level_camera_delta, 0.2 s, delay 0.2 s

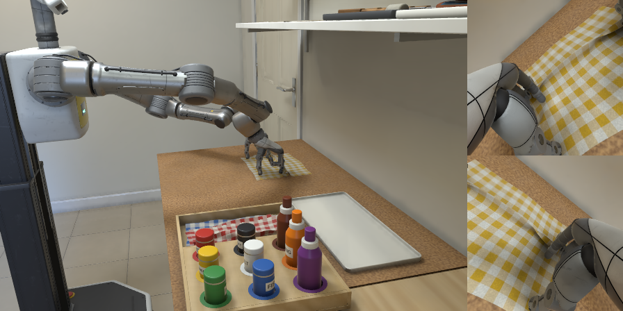R 118 550 1447, -5 100 -1, 98 5 19, 43, tips 12 10 134, 16 92 136, 7 47 80, -11 43 71. L 80 550 1635, -5 100 0, -99 -5 -13, 45, tips 12 -9 134, 16 -93 135, 7 -47 80, -11 -44 71. Base. Camera 568, -1 32 95, 100 4 0

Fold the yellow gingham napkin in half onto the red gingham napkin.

R501481500500500500486t500502500i500497499m500500500r500500500 L501483500500500501484t500497500i500504500m500500500r500500501 B500500500
